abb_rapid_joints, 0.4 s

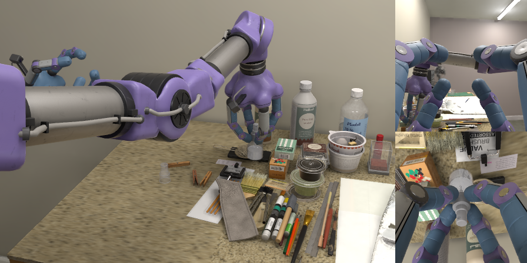R joints 65 13 33 40 -107 -10, 821 -432 95, 18 -3 -98, 83 54 13, 17, tips 0 -18 179, 19 0 179, 0 19 179, -19 0 178. L joints 38 -8 49 155 -113 81, 660 -54 288, -10 -82 57, -65 49 58, 52, tips 0 35 179, 36 0 179, 0 -36 179, -36 0 179. Camera -239 -602 601, 87 26 -42, 28 -96 -2
T_ROB_R: MoveAbsJ [65.0,13.2,32.7,39.5,-106.5,-9.7], vmax, fine, tool0;
T_ROB_R: g_MoveTo 17.5;
T_ROB_R: Set_thumb [0.0,-18.2,179.3];
T_ROB_R: Set_index [18.7,0.4,179.1];
T_ROB_R: Set_middle [-0.5,18.9,179.3];
T_ROB_R: Set_ring [-18.7,0.1,178.0];
T_ROB_L: MoveAbsJ [37.9,-8.3,49.3,155.4,-113.3,81.0], vmax, fine, tool0;
T_ROB_L: g_MoveTo 51.6;
T_ROB_L: Set_thumb [0.0,35.5,178.6];
T_ROB_L: Set_index [35.9,-0.5,178.7];
T_ROB_L: Set_middle [-0.2,-35.8,178.9];
T_ROB_L: Set_ring [-36.0,0.2,178.7];

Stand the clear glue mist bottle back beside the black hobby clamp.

T_ROB_R: MoveAbsJ [64.7,13.1,32.2,38.7,-104.8,-10.5], vmax, fine, tool0;
T_ROB_R: g_MoveTo 2.8;
T_ROB_R: Set_thumb [0.0,-1.3,169.4];
T_ROB_R: Set_index [-4.2,0.2,165.2];
T_ROB_R: Set_middle [-0.3,-5.0,165.3];
T_ROB_R: Set_ring [0.3,-0.9,167.0];
T_ROB_L: g_MoveTo 51.8;
T_ROB_L: Set_thumb [0.0,35.3,178.6];
T_ROB_L: Set_index [36.4,-0.5,178.7];
T_ROB_L: Set_middle [-0.2,-35.5,178.8];
T_ROB_L: Set_ring [-36.1,0.1,178.7];
